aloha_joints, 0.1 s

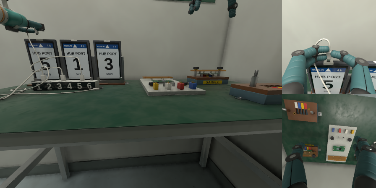R joints 159 85 -103 85 -63 108 122, 506 -339 272, 0 0 -100, 0 100 0, 126, tips 0 -75 146, 12 74 147, -12 74 147. L joints 126 76 -101 75 -15 -17 -147, 842 325 267, 99 -15 -1, -15 -99 -2, 5, tips 0 12 129, 12 -7 130, -12 -12 131. Torso joints 333. Base. Camera 180 -22 102, 94 -23 -26, -24 -97 0
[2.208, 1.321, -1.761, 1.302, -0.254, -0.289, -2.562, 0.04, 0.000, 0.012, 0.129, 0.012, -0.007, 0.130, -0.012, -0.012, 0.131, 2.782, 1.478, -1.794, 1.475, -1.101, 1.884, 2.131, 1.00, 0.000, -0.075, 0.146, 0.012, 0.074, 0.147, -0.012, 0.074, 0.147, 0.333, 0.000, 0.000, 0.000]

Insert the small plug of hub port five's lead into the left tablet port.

[2.224, 1.302, -1.788, 1.279, -0.225, -0.291, -2.575, 0.00, 0.000, -0.011, 0.111, 0.012, 0.011, 0.117, -0.012, 0.009, 0.117, 2.782, 1.478, -1.794, 1.475, -1.100, 1.884, 2.131, 1.00, 0.000, -0.075, 0.146, 0.012, 0.074, 0.147, -0.012, 0.074, 0.147, 0.333, 0.000, 0.000, 0.000]
